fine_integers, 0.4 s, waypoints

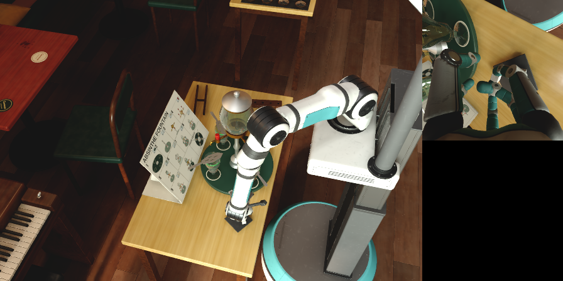R 396 198 63, 7 -53 -85, 50 75 -43, 38, tips 0 -49 147, 14 -5 147, -10 -15 113, -9 12 145, -46 -15 147. Base. Camera 204 1054 1609, 21 -59 -78, -96 -27 -5
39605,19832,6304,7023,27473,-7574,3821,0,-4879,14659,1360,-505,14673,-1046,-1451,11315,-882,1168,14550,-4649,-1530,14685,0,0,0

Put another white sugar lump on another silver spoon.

43151,17446,12781,13645,26082,-8343,2319,0,-4876,14661,806,-132,14345,-1059,-1461,11287,-388,771,14243,-4621,-1516,14680,3,-4,1
